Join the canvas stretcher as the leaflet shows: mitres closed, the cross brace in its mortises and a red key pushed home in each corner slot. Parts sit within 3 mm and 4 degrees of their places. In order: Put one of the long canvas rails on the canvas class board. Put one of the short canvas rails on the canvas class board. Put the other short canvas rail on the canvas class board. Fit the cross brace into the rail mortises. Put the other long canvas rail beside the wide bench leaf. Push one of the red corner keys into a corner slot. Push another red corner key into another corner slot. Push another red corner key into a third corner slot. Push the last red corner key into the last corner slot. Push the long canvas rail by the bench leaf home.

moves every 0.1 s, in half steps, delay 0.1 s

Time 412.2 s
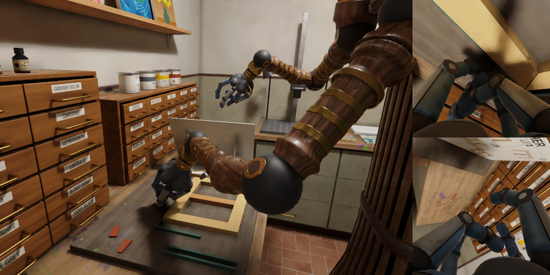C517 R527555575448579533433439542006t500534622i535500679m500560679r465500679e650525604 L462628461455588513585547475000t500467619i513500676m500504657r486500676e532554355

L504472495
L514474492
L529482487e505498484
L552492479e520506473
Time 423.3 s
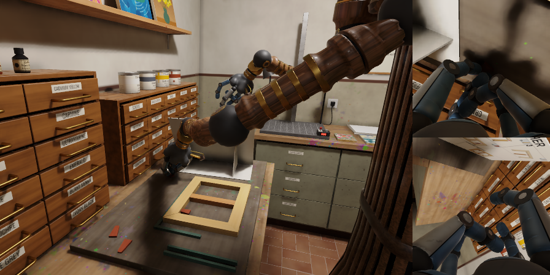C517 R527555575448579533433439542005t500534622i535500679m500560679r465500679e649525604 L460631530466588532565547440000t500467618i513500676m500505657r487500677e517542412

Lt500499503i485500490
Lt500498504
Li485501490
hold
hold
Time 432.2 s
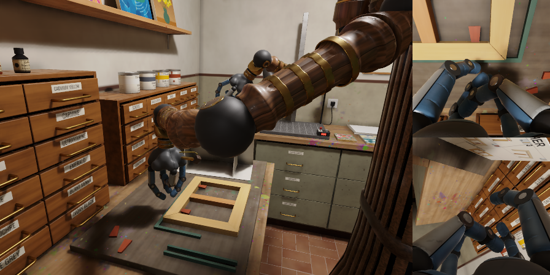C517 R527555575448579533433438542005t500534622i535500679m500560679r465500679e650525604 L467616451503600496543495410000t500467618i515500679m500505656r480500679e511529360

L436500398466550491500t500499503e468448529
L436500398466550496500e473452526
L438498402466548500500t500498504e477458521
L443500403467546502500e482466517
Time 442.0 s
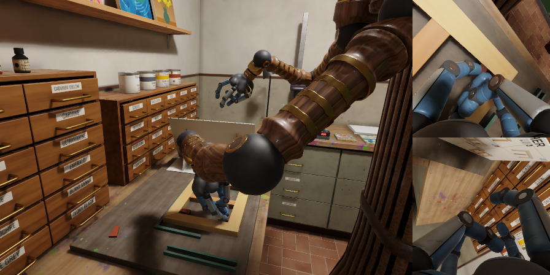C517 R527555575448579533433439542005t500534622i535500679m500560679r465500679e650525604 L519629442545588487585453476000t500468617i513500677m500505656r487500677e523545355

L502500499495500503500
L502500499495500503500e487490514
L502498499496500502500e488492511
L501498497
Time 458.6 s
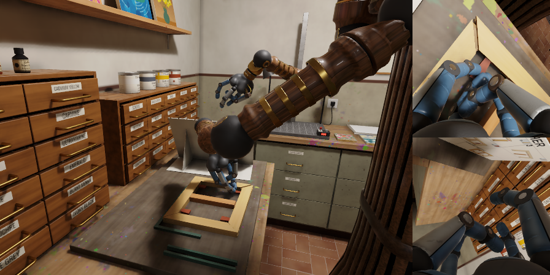C517 R527555575448579533433439542006t500534622i535500679m500560679r465500679e649525604 L532629490545588485583453472000t500466618i513499677m500504657r487500676e518546400

L509500495
L507498496
L504498495502500499500
L503498496504500498500
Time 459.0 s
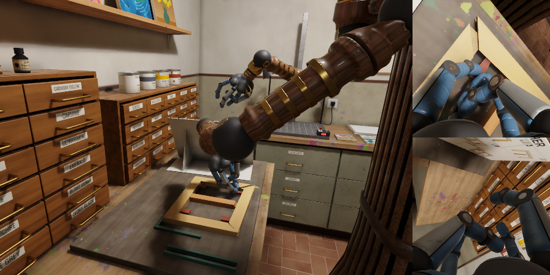C517 R527555575448579533433439542005t500534622i535500679m500560679r465500679e649525604 L533629490545588485583453472000t500467618i513499677m500504657r487500676e519547399

L501498497505500497500
L500498496506500499500
L500498496504500500500
hold
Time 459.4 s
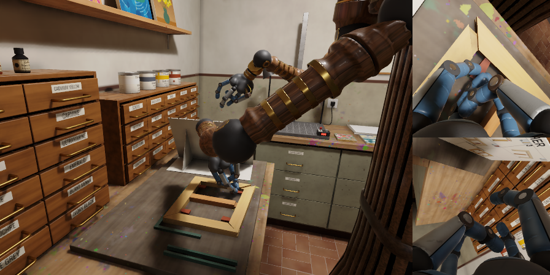C517 R527555575448579533433439542005t500534622i535500679m500560679r465500679e649525604 L533629490546588488583453470000t500466618i513499677m500504657r487500676e520548397

hold
hold
hold
L499498498
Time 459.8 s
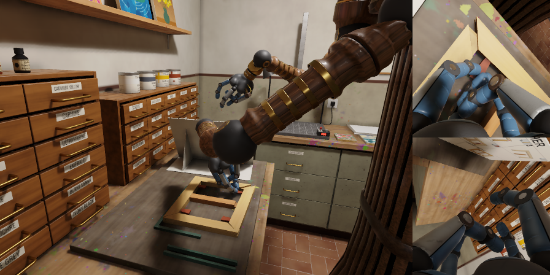C517 R527555575448579533433439542006t500534622i535500679m500560679r465500679e649525604 L533629490546588488583453470000t500466617i513499677m500504657r487500676e520548397

L496498500
L494500501
L491500500
L489498501
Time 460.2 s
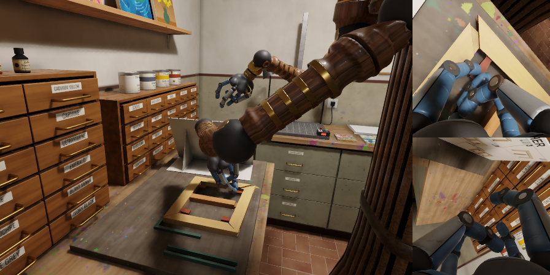C517 R527555575448579533433439542005t500534622i535500679m500560679r465500679e649525604 L532629490546588488583453470000t500467618i513499677m500504657r487500676e519548397

L491498500
L494498501
L496498500
L497498499
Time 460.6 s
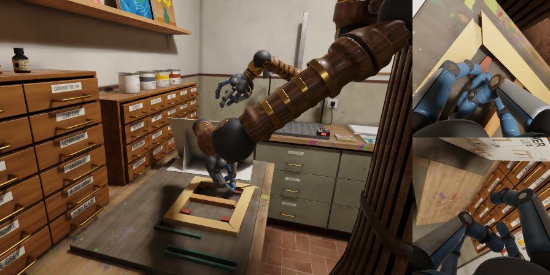C517 R527555575448579533433439542006t500534622i535500679m500560679r465500679e649525604 L530629491546588488583453470000t500466617i513499677m500504657r487500676e519547398

hold
hold
hold
hold
hold
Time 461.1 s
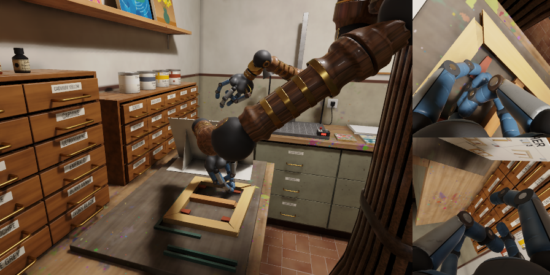C517 R527555575448579533433439542005t500534622i535500679m500560679r465500679e649525604 L529629491546588488583453470000t500467618i513499677m500504657r487500676e519547399

L504498498498502501500
L507498496496506502500
L508498498496508502500
L508498498496508502500
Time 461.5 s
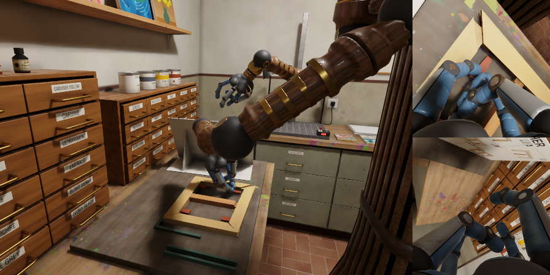C517 R527555575448579533433439542005t500534622i535500679m500560679r465500679e649525604 L530629491545588486582453469000t500466617i513499677m500504657r487500676e519547400

L508498498495508503500e493486522
L507498496
L505498497498502501500
L505500497498502501500
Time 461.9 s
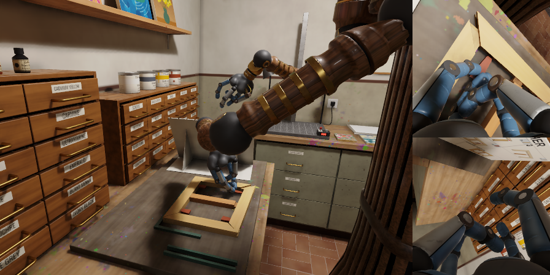C517 R527555575448579533433439542006t500534622i535500679m500560679r465500679e649525604 L531629491543588481582453466000t500467618i513499677m500504657r487500676e518545403

L507500496
L507498496
L507498496
L507498496
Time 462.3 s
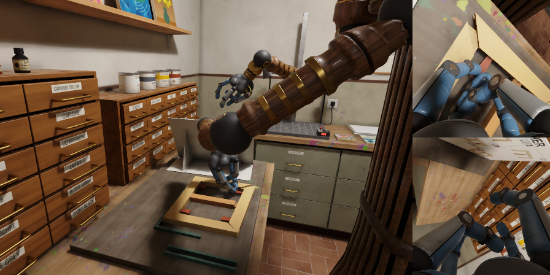C517 R527555575448579533433439542005t500534622i535500679m500560679r465500679e649525604 L532629490543588480581453466000t500466617i513499677m500504657r487500676e518545403

L507498496
L506498494
L506500494
hold
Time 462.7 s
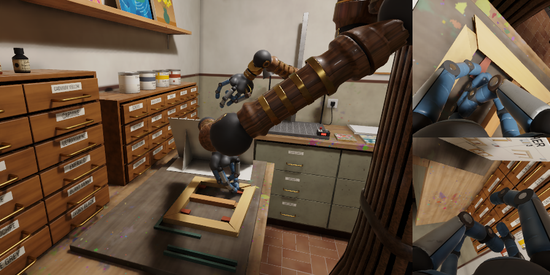C517 R527555575448579533433439542006t500534622i535500679m500560679r465500679e649525604 L533629490543588480581453466000t500467618i513499677m500504657r487500676e518545403

hold
hold
hold
L502498499
hold
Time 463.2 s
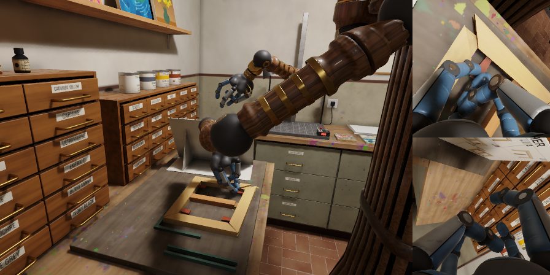C517 R527555575448579533433439542005t500534622i535500679m500560679r465500679e649525604 L534629490543588480581453466000t500466617i513499677m500504657r487500676e518545402

L502496499
L502496499
L504498498
L505498497
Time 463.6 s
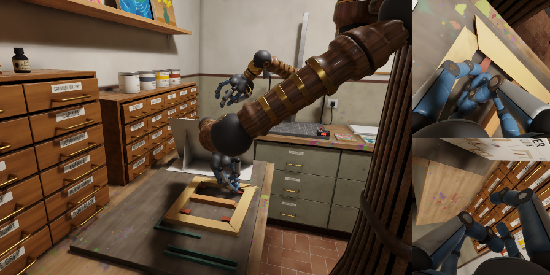C517 R527555575448579533433439542005t500534622i535500679m500560679r465500679e649525604 L534629490543588480581453466000t500467618i513499677m500504657r487500676e518545403

L505498497
L505498497
hold
L503500496
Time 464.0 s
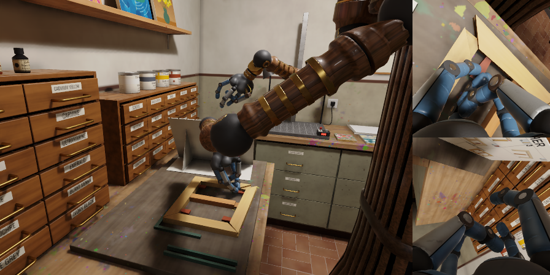C517 R527555575448579533433439542006t500534622i535500679m500560679r465500679e649525604 L535629490543588480581453466000t500466618i513499677m500504657r487500676e518546402

hold
hold
hold
hold
